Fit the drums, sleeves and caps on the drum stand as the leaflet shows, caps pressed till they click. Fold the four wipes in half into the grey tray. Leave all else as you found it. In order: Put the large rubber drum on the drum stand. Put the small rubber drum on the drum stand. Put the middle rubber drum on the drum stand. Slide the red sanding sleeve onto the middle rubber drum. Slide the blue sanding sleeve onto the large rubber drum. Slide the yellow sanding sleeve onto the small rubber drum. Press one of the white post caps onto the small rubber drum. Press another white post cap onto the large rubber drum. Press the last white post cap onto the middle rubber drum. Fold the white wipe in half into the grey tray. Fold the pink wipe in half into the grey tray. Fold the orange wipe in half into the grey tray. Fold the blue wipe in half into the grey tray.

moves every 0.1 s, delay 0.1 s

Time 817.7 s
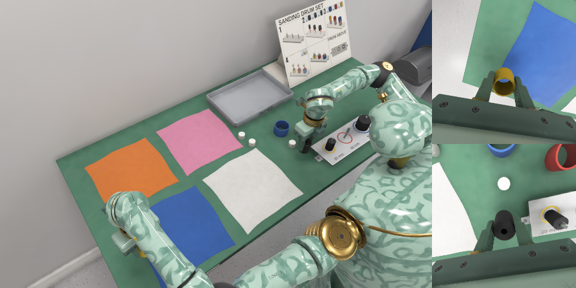C550 R581716440500600500582500558036e643666478 L456709344499600500572501570036e505685299

R513475504 L543499528500502499500
R519481507 L543499529500502498500
R524488511 L543500530500502498500
R526495512e526502508 L542500530500502499500
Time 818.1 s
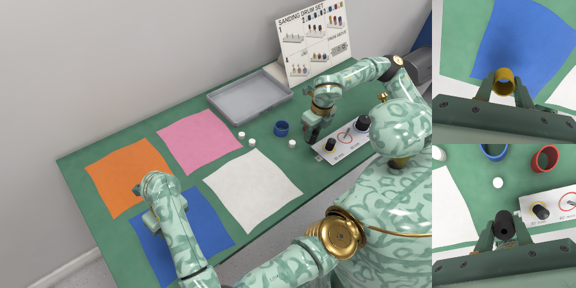C550 R587706443499600500582501558036e651661479 L474708356499600500573501568036e505685300

R528498512 L542499529500502499500
R528500512 L543499528500502499500
R528500512e517501504 L543500528500502499500e494490514
R528500512e531502504 L543500529500502499500
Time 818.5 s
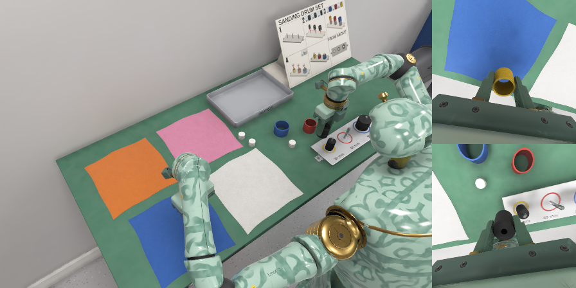C550 R598706448499600500582501558036e662663482 L491708368499600500575501566036e502682305

R528500513e532501502 L542498529501502499500
R528499513e532502501 L543499529500502499500
R528500512 L542500529500502499500
R527500512 L542500529500502499500
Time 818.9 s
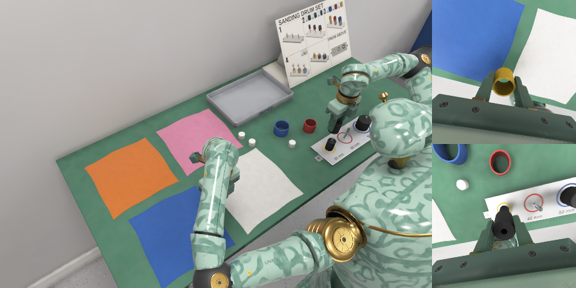C550 R610706453499600500582501558036e677664483 L508707381499600499577501564036e499675315

R526500511 L543499529501502499500
R523500509 L543499528501502499500
R519501508 L542500528500502499500
R515503507 L542500529500502499500
